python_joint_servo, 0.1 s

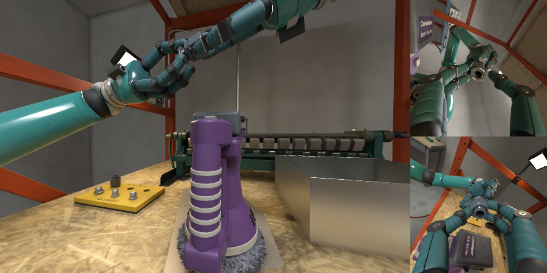R joints 74 63 -32 127 85 -43 73, 422 5 1247, 37 89 -27, 81 -17 56, 20, tips 0 -18 144, 12 21 146, -12 16 146. L joints 59 36 -16 86 -31 74 -42, 438 45 1240, -36 -90 26, 39 11 91, 35, tips 0 26 145, 12 -25 147, -12 -25 146. Torso joints 480. Base. Camera 198 1 1106, 100 1 -1, 1 -100 0
right.servo_j([1.298, 1.103, -0.554, 2.215, 1.482, -0.750, 1.275])
right.gripper.move(0.020)
right.move_thumb(0.000, -0.018, 0.144)
right.move_index(0.012, 0.021, 0.146)
right.move_middle(-0.012, 0.016, 0.146)
left.servo_j([1.023, 0.628, -0.281, 1.496, -0.538, 1.293, -0.739])
left.gripper.move(0.035)
left.move_thumb(0.000, 0.026, 0.145)
left.move_index(0.012, -0.025, 0.147)
left.move_middle(-0.012, -0.025, 0.146)
torso.move(0.480)
base.move(0.000, 0.000, 0.000)

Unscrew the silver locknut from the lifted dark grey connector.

right.servo_j([1.310, 1.094, -0.541, 2.227, 1.456, -0.783, 1.809])
right.gripper.move(0.005)
right.move_thumb(0.000, 0.004, 0.134)
right.move_index(0.012, -0.002, 0.136)
right.move_middle(-0.012, 0.003, 0.141)
left.servo_j([0.998, 0.547, -0.171, 1.515, -0.654, 1.328, -1.143])
left.move_index(0.012, -0.026, 0.147)
torso.move(0.479)
